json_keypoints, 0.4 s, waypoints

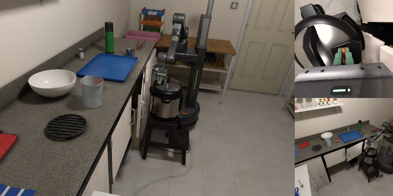R 235 622 816, 0 0 -100, 97 -25 0, 9. Base. Camera 205 2341 1640, 6 -86 -50, -99 -11 6
{"arm": {"points": [235.5, 622.5, 935.9, 221.5, 625.8, 815.9, 249.4, 618.7, 815.9]}, "base": [0.0, 0.0, 0.000]}

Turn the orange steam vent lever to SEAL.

{"arm": {"points": [238.7, 621.2, 936.2, 226.3, 625.6, 816.2, 251.0, 616.2, 816.2]}, "base": [0.0, -0.1, 0.000]}
